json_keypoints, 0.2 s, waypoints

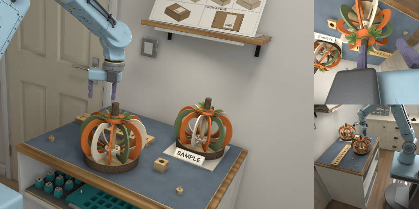R 535 -107 271, 1 0 -100, -53 85 -1, 62. Base. Camera -264 -664 610, 85 41 -34, 47 -87 12
{"arm": {"points": [534.0, -106.7, 391.2, 556.4, -141.9, 271.5, 512.9, -72.6, 271.0]}, "base": [0.0, 0.0, 0.000]}

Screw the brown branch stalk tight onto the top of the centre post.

{"arm": {"points": [485.4, -95.2, 408.6, 517.3, -129.6, 289.0, 454.5, -62.5, 288.2]}, "base": [0.0, -0.1, 0.000]}
